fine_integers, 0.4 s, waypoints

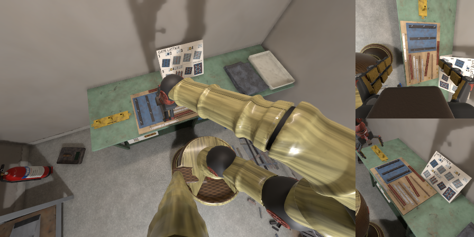R 325 251 409, 27 22 -94, 92 24 32, 132. Base. Camera 28 189 979, 36 -2 -93, -6 -100 0
32478,25124,40916,18157,24063,5265,13194,0,0,0

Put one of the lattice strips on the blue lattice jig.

32546,25110,30563,18158,24063,5265,13199,1,-4,0
